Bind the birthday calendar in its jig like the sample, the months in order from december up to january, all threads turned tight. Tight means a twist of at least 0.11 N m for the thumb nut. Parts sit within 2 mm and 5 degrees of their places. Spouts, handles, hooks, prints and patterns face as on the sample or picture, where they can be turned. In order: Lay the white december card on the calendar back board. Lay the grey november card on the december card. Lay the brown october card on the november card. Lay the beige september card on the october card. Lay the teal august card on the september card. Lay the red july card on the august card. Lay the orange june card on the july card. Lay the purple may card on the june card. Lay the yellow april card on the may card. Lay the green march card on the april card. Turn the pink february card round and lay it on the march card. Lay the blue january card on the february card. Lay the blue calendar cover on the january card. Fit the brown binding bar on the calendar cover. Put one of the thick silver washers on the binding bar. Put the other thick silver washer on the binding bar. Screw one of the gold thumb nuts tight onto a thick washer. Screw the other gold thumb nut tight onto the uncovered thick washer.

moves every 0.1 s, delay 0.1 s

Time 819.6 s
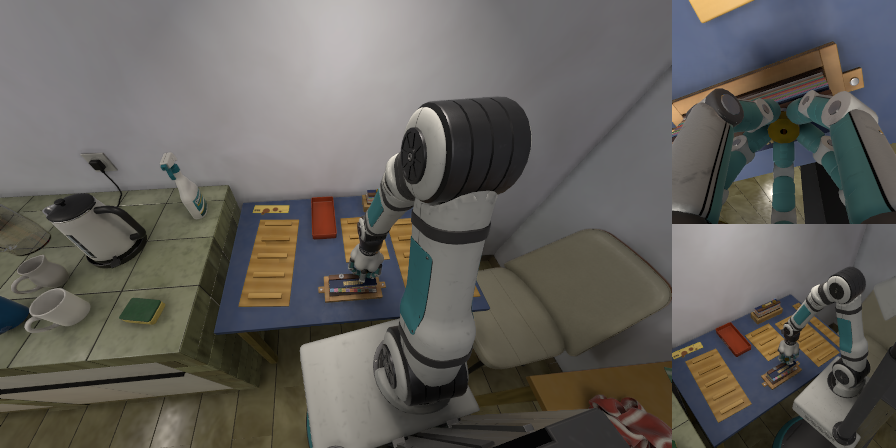C550 R528687352500600501536501407019t500482646i517495646m510514647r490514646l484494647e536534305

hold
R501499500
hold
hold
hold
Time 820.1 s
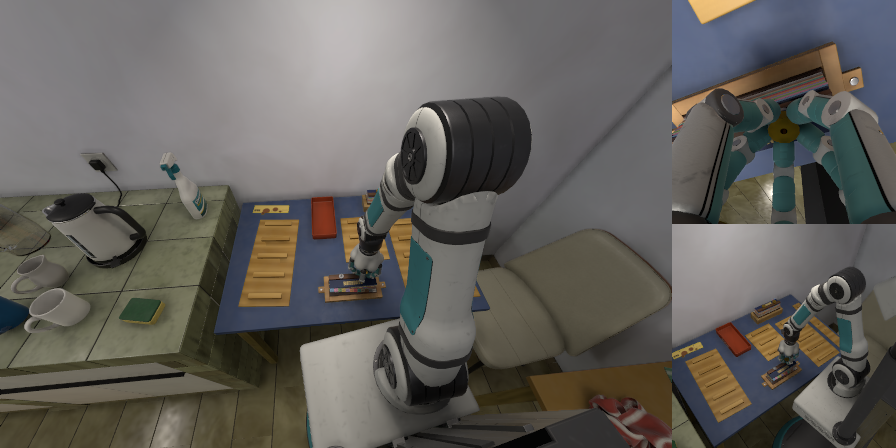C550 R528687352500600501536501407020t500482646i517495646m510514647r490514646l484495647e536534305

R501500499m495491495r504492496l510504495
R501501499500499500500t500503499i496502498m497496498r502496498l505502498
R501501499500498500500t500499500i500500501m499500500r500501500l500500501
R501501499500497500500i501500500m500501500l499500500
R501502499500494500500m501501500r499501500
R500501499500477500500t500499500i501500499l499500499
